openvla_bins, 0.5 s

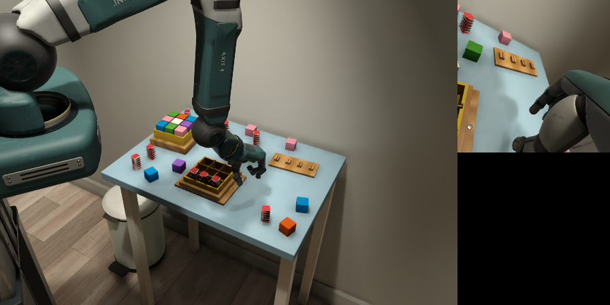R 55 68 1027, 2 77 64, 89 -31 34, 25, tips 15 19 124, 15 74 126, 6 44 74. Base. Camera 743, 2 -81 -59

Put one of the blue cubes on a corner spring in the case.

172 140 116 160 171 176 66 128 128 128 128 128 128 128 128 128 128 128 128
